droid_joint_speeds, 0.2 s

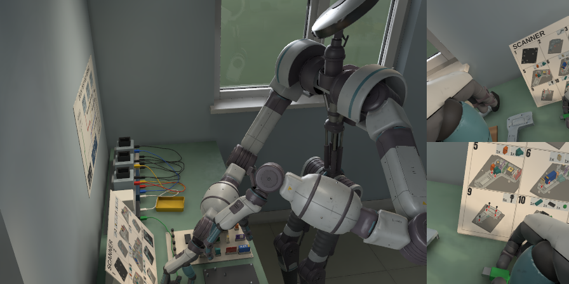R joints 35 7 -51 73 -4 -57 87, 717 113 719, 14 38 -91, 91 -41 -3, 3, tips 24 41 132, 27 73 134, 9 54 92. L joints 42 57 -38 123 41 -81 48, 604 273 1052, 0 0 -100, -100 0 0, 119, tips 21 14 152, 30 -130 154, 6 -130 154. Torso joints 568. Base. Camera 1069 1058 1911, -40 -78 -49, -89 46 1

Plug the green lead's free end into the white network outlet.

[0.04, 0.05, -0.05, 0.12, 0.07, -0.11, 0.02, 1.00, 0.005, 0.028, -0.014, 0.005, -0.025, -0.016, 0.000, 0.000, -0.010, -0.01, 0.00, 0.00, 0.00, 0.00, 0.01, 0.00, 0.00, 0.000, 0.000, 0.000, 0.000, 0.000, 0.000, 0.000, 0.000, 0.000, 0.003, 0.000, 0.000, 0.00]
